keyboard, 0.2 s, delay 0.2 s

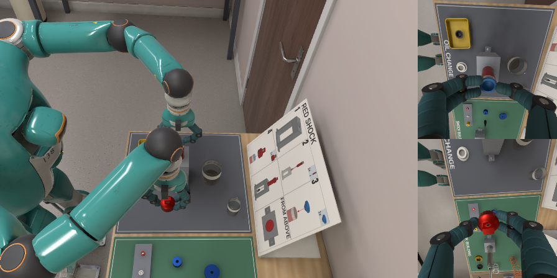R -51 736 375, -1 100 0, 100 1 2, 29, tips 0 -23 145, 12 22 147, -12 23 146. L -34 772 593, 0 100 0, 100 0 2, 20, tips 0 21 130, 12 -15 130, -12 -17 132. Base. Camera 972, 6 78 62, 100 -7 0

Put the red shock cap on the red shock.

R> x14 L> thumb 0 4 1 index 0 -2 0 middle 0 -2 1
